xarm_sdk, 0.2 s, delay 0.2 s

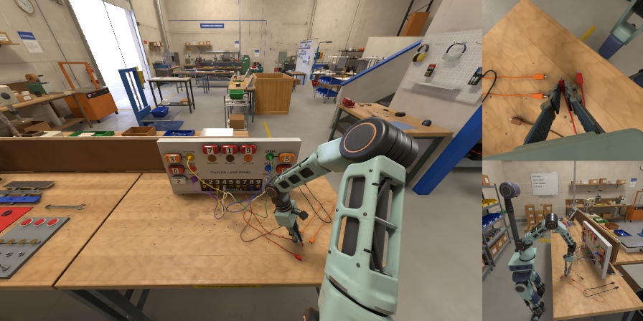R 393 -112 52, -24 -41 -88, -86 52 0, 13. Base. Head 0 34. Camera 9 135 727, 83 0 -56, 0 -100 0
arm.set_servo_cartesian([393.0, -112.1, 52.2, -179.9, -28.3, -121.1])
arm.set_gripper_position(79)
base.move(0.0, 0.0, 0.0)
head.move(0.0, 34.1)

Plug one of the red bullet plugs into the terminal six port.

arm.set_servo_cartesian([400.7, -53.0, 135.2, -180.4, -28.3, -95.3])
arm.set_gripper_position(0)
base.move(0.2, 0.0, 0.0)
